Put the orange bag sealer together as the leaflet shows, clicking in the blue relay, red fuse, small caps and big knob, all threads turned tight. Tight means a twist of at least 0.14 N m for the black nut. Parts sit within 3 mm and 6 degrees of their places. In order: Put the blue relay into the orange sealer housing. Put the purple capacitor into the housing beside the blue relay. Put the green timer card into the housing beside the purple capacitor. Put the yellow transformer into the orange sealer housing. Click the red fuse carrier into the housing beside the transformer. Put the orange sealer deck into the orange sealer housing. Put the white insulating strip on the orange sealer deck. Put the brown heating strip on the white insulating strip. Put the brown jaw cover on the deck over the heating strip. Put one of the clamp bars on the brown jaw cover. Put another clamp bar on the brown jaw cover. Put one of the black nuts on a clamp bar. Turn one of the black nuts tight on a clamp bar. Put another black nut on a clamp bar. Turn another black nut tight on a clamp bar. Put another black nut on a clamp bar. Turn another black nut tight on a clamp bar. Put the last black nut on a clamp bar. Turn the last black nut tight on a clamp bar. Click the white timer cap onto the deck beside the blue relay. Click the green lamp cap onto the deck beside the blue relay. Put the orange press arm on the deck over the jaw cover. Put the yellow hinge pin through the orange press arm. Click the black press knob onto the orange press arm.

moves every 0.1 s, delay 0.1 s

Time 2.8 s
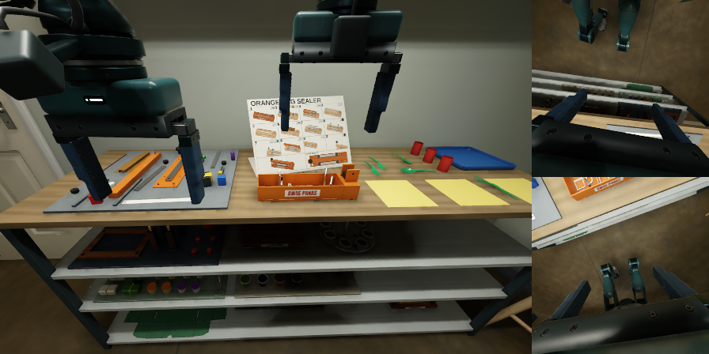C530 R522521320501600500600499494110e575479267 L465534298501600500400501506110e397493269 E503530

hold
R500497500 L500497500
R500491500e500491500 L500491500e500491500
R500482500e500482500 L500482500e500482500
R500476500e500477500 L500476500e500477500
R500473500e499478500 L500474500e501477500
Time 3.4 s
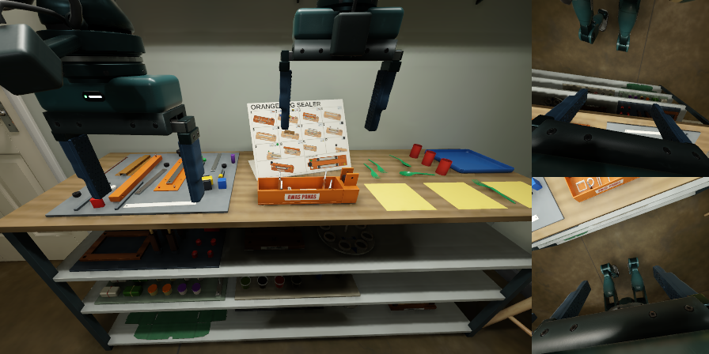C530 R522520320501600500600499494110e575480267 L465534298501600500400501506110e397494268 E503530

R500475500e499478500 L500475500e501478500
R500479500e500479500 L500478500e500479500
R500483500e501479500 L500483500e499480500
R500489500e502483500 L500490500e499484500
hold
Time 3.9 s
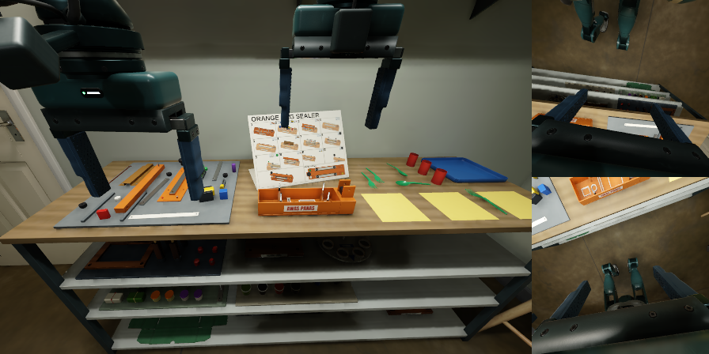C530 R522519320501600500600499495110e575479267 L465533298501600500400500506110e397492268 E503530

hold
hold
hold
hold
B501500497
B504501489
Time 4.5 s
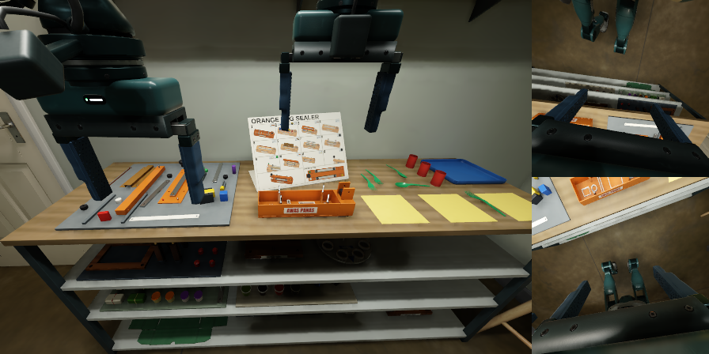C530 R522520320501600500600499494110e575479267 L465534298501600500400501506110e397493268 E503530

B509502478
B514503466
B518503455
B521503445
B524503437
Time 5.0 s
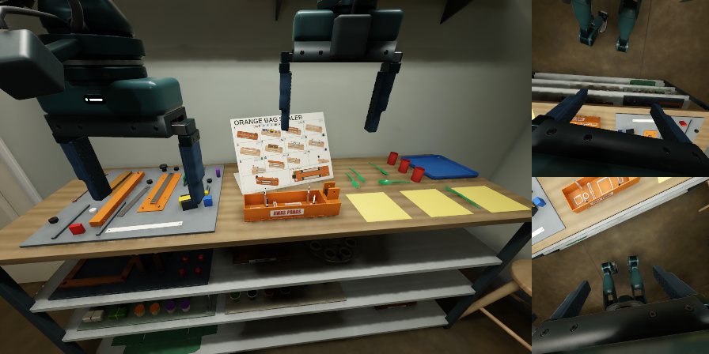C530 R522520320501600500600499494110e575479267 L465534298501600500400501506110e397493268 E503530

B527504429
B530504424
B531505421
B532504420
B531504420
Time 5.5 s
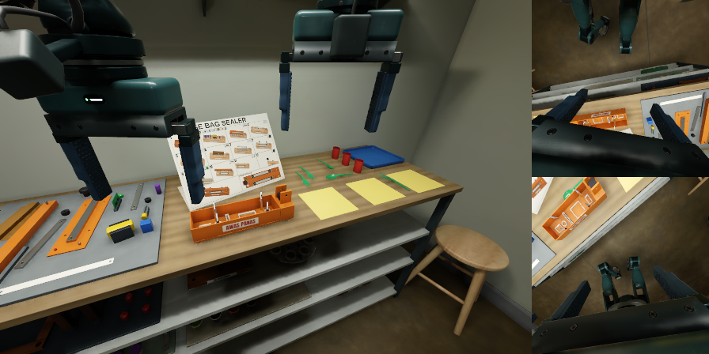C530 R522520320501600500600499494110e575479267 L465534298500600500400500506110e397493268 E503530

B530504423
B528504427
B526504433
B523504440
B520503449
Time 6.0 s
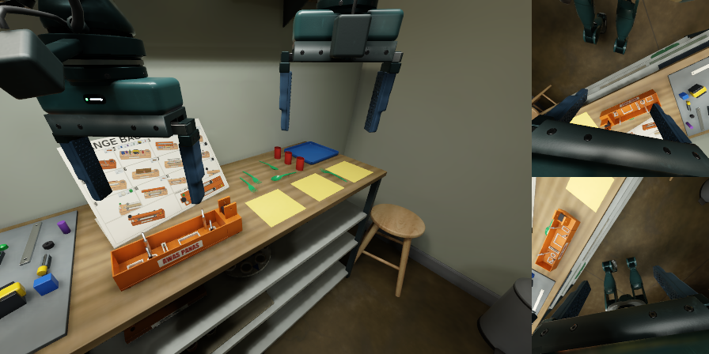C530 R522520320501600500600499494110e575479267 L465534298500600500400500506110e397493268 E503530

B516503459
B511502470
B507501482
hold
hold
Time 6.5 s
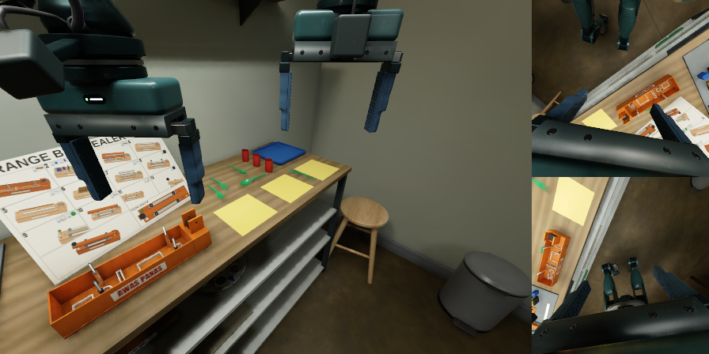C530 R522520320501600500600499494110e575479267 L465534298500600500400500506110e397493268 E503530

hold
hold
hold
hold
E512506
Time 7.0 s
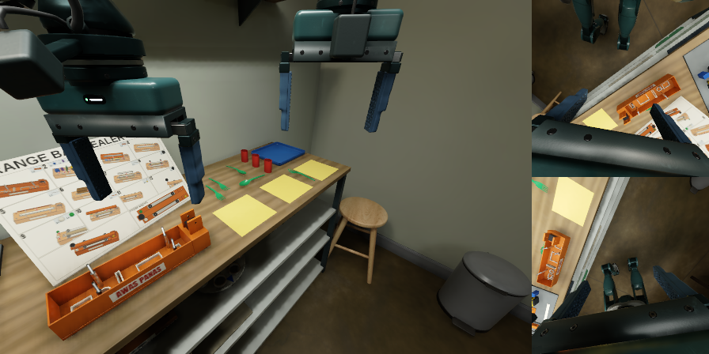C530 R522520320501600500600499494110e575479267 L465534298500600500400500506110e397493268 E503530

E539520
E572538
E597551
E603554
E587545
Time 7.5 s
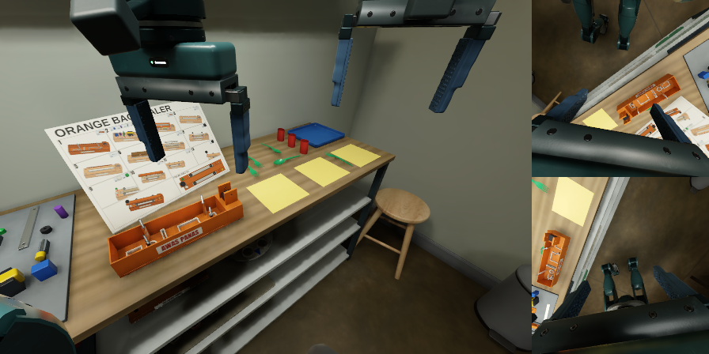C537 R544517313501600500596499471110e583476250 L483531305501600500404500529110e410490292 E517537

E555529
hold
hold
hold
hold
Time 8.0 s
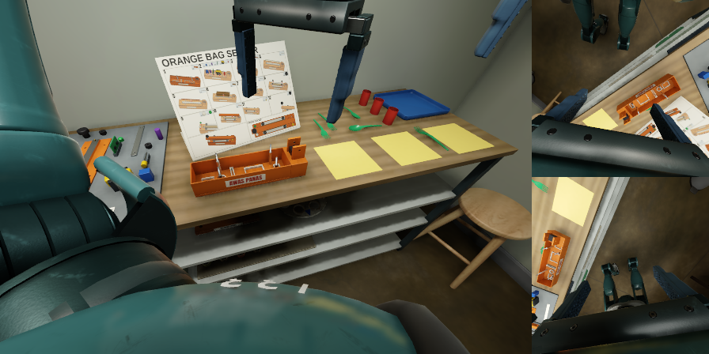C546 R568514298501600500583499444110e586472226 L508527309501600500417501556110e434486318 E534546

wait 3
L500501501500499500500
L499502505499496499500
L497503510498493497500e492513508
L495505515496489495500e489521512
L493507520495485495500e485526514
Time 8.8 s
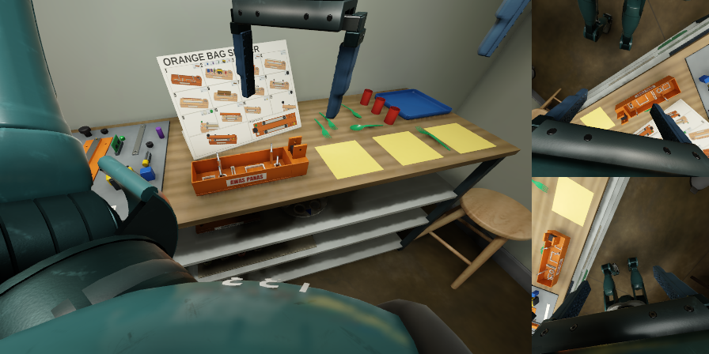C546 R569513298501600500583499444110e586472226 L508528311502600499415503552110e433488320 E534546

L491510525495481494500e482530513
L487514529494476494500e477535512
L482518533493472494500e474540509
L477521537492468495500e470543504
L470526538491464496500e468544498
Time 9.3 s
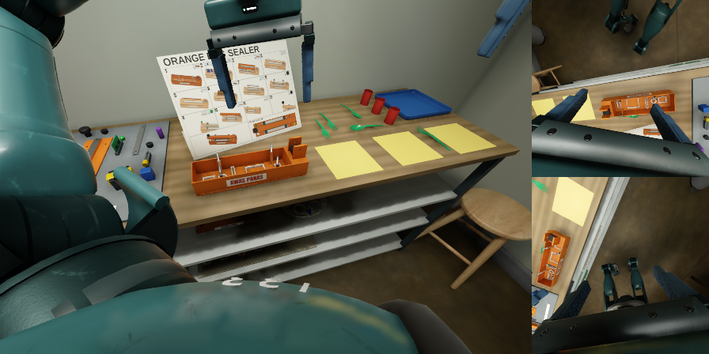C546 R569514298501600500583499444110e586472226 L501535327517598491402518509110e422505327 E534546

L463530538491461498500e465545492
L455534537492458500500e463542484
L448536535492456502500e463537477
L442536530492455503500e464532471
L436535524493455506500
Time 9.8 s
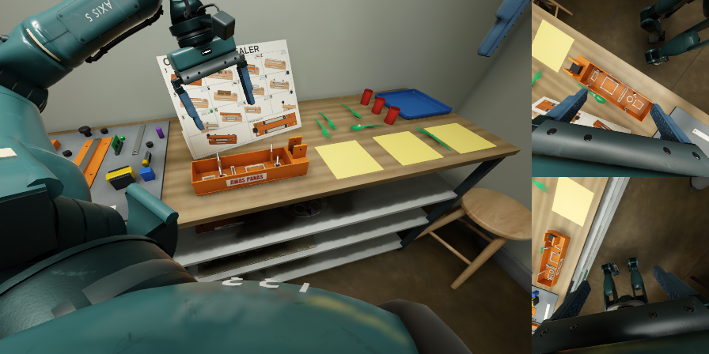C546 R569513298501600500583499444110e586472226 L478552346526596491424515437110e404528320 E534546

L431533517494456508500
Re501500500 L430530510495458509500e472513460
L431525504496460510500e474506460
L434519499497464511500e479499463
L441513495498468511500e483498466
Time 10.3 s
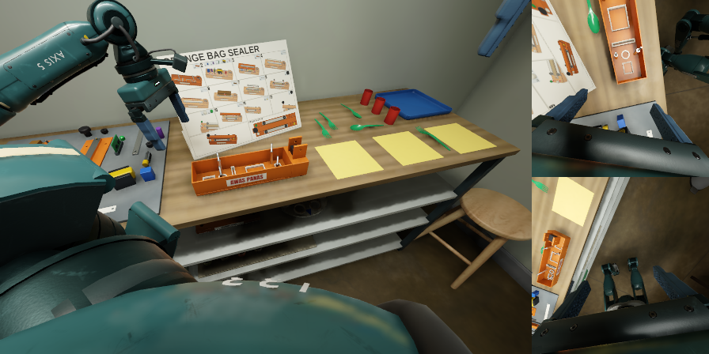C546 R569514298501600500583499444110e587472226 L441568352516599498490500401110e388537300 E534546

L448508493499473510500e487496470
L457505492500479509500e491495475
Re501499500 L468503493500484507500e494494482
L480501495500490505500
L491500498500495502500
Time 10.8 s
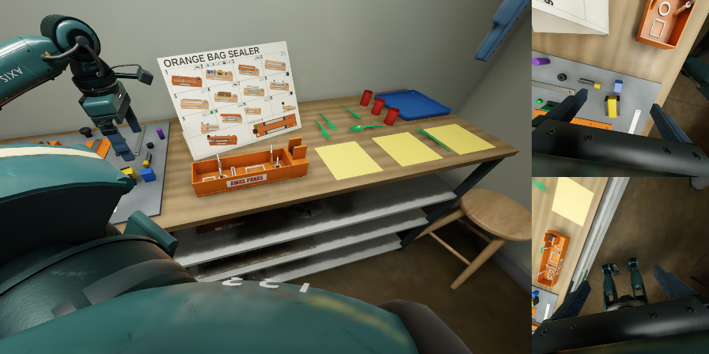C546 R568514298501600500583499444110e587473226 L418573349501600500531500405110e382536286 E534546

L497500500
hold
hold
hold
L501511500500500500460
L501524499500501500460
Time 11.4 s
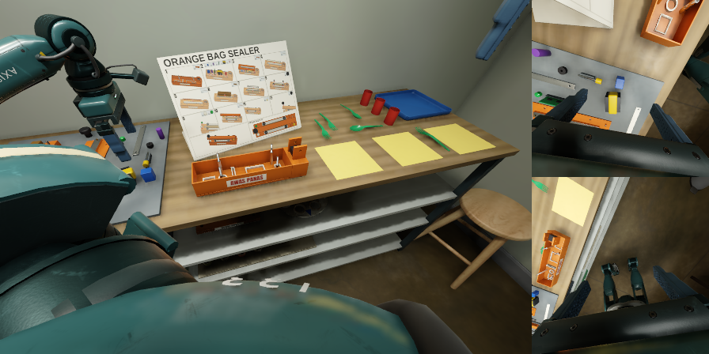C546 R569514298501600500583499444110e587473226 L417573349500600500533500406110e381535284 E534546

L500532499500501500460
L500533500500500500460
L500528500500500500460
L500521499500500500460
L500511499500500500464
